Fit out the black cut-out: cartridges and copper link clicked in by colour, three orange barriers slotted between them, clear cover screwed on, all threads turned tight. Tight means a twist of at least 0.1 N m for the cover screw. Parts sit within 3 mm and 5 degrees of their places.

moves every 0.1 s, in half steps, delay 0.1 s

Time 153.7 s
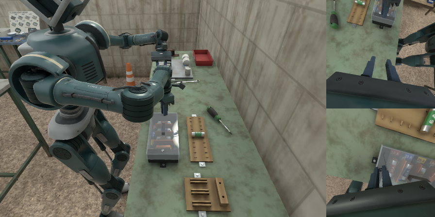C538 R501645417501600500535500406009e483578346 L496625478499582443400500503030e436599549

R498500499500620500500e500500500
R498500499500618500500
R498500499500618500500
R498500499500618500500
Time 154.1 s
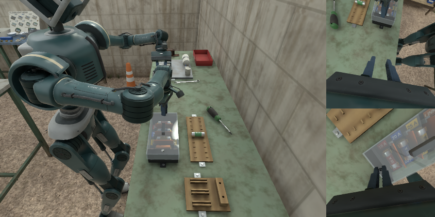C538 R501645417501600500453500412009e482579345 L496625478499582443400500503030e436599549

R498500499500620500500
R498500499500618500500
R499500502500612500500
R499500502500572500500
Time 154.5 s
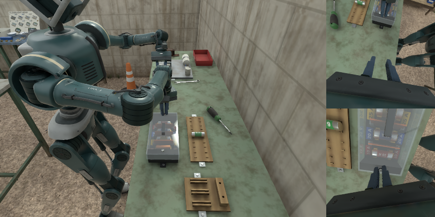C538 R501645417501600500403501476009e482580345 L496625478499582443400500503030e436599549

R499500502500528500500
hold
hold
R500500500500500500510
